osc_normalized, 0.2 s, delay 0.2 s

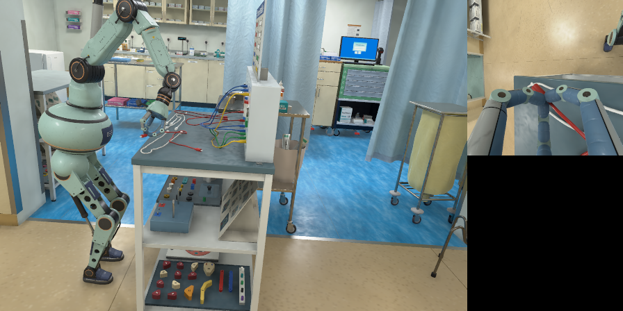R 326 -307 911, -32 -48 -82, 46 68 -57, 2, tips 0 -8 129, 9 3 133, -9 2 133. Base. Camera 658 -1708 1336, 2 94 -33, 100 0 7

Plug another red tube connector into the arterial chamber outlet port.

[-0.004, 0.005, 0.099, 0.000, 0.000, 0.000, 1.00, 0.000, 0.000, 0.000, 0.000, 0.000, 0.000, 0.000, 0.000, 0.000, 0.000, 0.000, 0.000]
